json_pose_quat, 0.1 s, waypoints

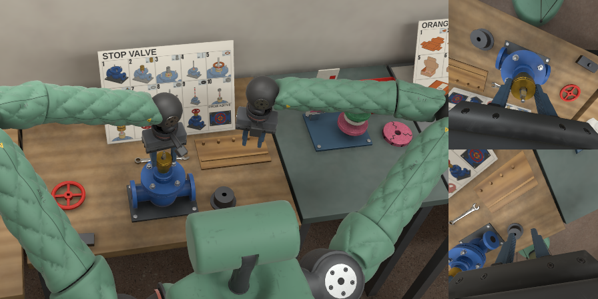R 578 -238 992, 0 0 -100, -38 -93 0, 33. L 578 22 989, 0 0 -100, -6 100 0, 45. Base. Camera -459 309 2437, 56 -25 -79, -29 -95 10
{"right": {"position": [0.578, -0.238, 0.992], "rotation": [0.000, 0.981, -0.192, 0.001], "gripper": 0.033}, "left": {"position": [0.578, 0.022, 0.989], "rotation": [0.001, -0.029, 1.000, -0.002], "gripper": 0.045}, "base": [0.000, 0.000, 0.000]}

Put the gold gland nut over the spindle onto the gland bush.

{"right": {"position": [0.579, -0.238, 0.992], "rotation": [-0.002, 0.981, -0.193, 0.000], "gripper": 0.032}, "left": {"position": [0.578, 0.022, 0.984], "gripper": 0.035}}
